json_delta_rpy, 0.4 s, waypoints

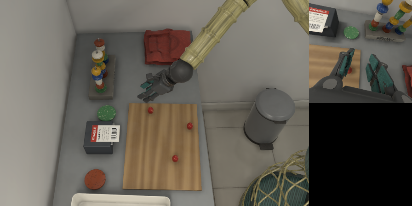R 871 -162 122, 62 -3 -79, -4 -100 1, 44. Base. Camera 688 596 1234, 10 -54 -84, -98 -18 -1

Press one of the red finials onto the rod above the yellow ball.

{"arm": {"position": {"x": -36.0, "y": 24.4, "z": -26.1}, "rotation": {"roll": 0.5, "pitch": 0.3, "yaw": 0.7}}}
